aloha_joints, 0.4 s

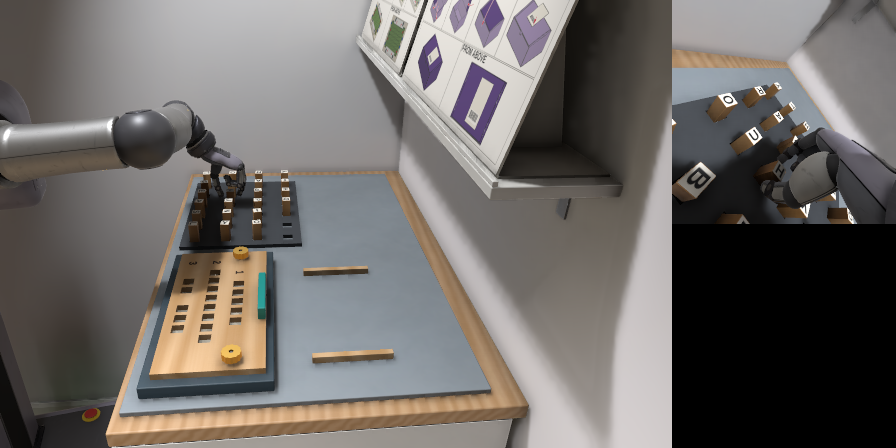R joints 99 22 78 109 -122 -82 97, 485 49 51, -1 0 -100, 100 -9 -1, 16, tips 13 20 105, 13 59 105, 5 37 63, -8 34 56. Torso joints 751. Base. Camera 389 -1061 552, 26 84 -47, 96 -28 3
[1.733, 0.386, 1.357, 1.904, -2.125, -1.426, 1.693, 0.20, 0.013, 0.020, 0.105, 0.013, 0.059, 0.105, 0.005, 0.037, 0.063, -0.008, 0.034, 0.056, 0.751, 0.000, 0.000, 0.000]

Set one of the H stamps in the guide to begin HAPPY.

[1.732, 0.387, 1.356, 1.905, -2.126, -1.424, 1.692, 0.08, 0.013, 0.027, 0.105, 0.013, 0.054, 0.105, 0.005, 0.037, 0.062, -0.008, 0.034, 0.055, 0.751, 0.000, 0.000, 0.000]
